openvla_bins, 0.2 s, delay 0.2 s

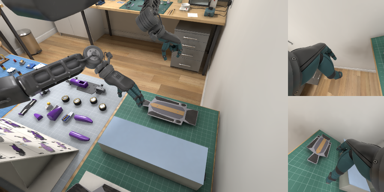R -57 8 668, 20 72 66, 86 19 -47, 96, tips 15 -12 123, 21 106 124, 4 106 125, -12 107 121. L 139 -198 777, 11 65 75, -97 24 -6, 32, tips 15 -14 124, 15 -79 126, 6 -43 74, -10 -40 66. Base. Camera 1470, -2 -67 -74

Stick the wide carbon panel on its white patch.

done
